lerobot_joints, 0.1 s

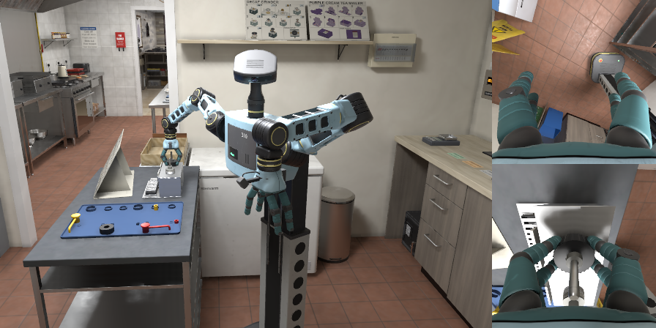R joints 38 115 -99 63 142 -56 136, 79 -753 135, 0 0 -100, -89 46 0, 34, tips 19 -24 130, 19 26 131, -19 29 131, -19 -28 131. L joints 20 129 -21 106 -54 84 -90, 345 477 368, 0 0 -100, 0 -100 0, 112, tips 19 66 131, 19 -66 131, -19 -66 131, -19 66 131. Torso joints 832. Base. Camera 916 1228 820, -53 -79 -31, -83 55 1
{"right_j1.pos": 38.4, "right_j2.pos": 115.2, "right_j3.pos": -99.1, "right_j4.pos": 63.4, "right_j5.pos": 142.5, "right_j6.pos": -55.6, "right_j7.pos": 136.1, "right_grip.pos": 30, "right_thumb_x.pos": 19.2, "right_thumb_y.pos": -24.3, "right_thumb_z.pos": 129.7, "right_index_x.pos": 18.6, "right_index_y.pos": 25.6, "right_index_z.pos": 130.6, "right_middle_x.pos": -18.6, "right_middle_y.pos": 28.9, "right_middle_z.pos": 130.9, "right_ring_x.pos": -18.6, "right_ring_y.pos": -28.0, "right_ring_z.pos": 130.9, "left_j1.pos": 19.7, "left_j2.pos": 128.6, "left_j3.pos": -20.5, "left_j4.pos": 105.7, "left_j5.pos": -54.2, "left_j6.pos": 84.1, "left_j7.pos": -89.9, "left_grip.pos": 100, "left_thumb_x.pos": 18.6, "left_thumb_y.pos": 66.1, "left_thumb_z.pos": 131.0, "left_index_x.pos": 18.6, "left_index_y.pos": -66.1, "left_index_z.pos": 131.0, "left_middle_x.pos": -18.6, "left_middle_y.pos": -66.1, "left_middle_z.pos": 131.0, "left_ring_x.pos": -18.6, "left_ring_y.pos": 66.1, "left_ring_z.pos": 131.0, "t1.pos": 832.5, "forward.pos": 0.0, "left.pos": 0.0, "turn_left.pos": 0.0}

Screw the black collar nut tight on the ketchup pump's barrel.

{"right_j1.pos": 38.0, "right_j2.pos": 115.6, "right_j3.pos": -98.9, "right_j4.pos": 64.0, "right_j5.pos": 142.3, "right_j6.pos": -55.2, "right_j7.pos": 137.0, "right_grip.pos": 17, "right_thumb_x.pos": 18.2, "right_thumb_y.pos": -4.8, "right_thumb_z.pos": 122.8, "right_index_x.pos": 19.6, "right_index_y.pos": -6.9, "right_index_z.pos": 115.1, "right_middle_x.pos": -17.6, "right_middle_y.pos": -6.6, "right_middle_z.pos": 114.9, "right_ring_x.pos": -17.6, "right_ring_y.pos": 7.0, "right_ring_z.pos": 114.5, "left_j1.pos": 19.7, "left_j2.pos": 128.5, "left_j3.pos": -20.6, "left_j4.pos": 105.7, "left_j5.pos": -54.3, "left_j6.pos": 84.1, "left_j7.pos": -90.0, "left_grip.pos": 100, "left_thumb_x.pos": 18.6, "left_thumb_y.pos": 66.1, "left_thumb_z.pos": 131.0, "left_index_x.pos": 18.6, "left_index_y.pos": -66.2, "left_index_z.pos": 131.0, "left_middle_x.pos": -18.6, "left_middle_y.pos": -66.1, "left_middle_z.pos": 131.0, "left_ring_x.pos": -18.6, "left_ring_y.pos": 66.1, "left_ring_z.pos": 131.0, "t1.pos": 832.5, "forward.pos": 0.1, "left.pos": 0.1, "turn_left.pos": 0.0}
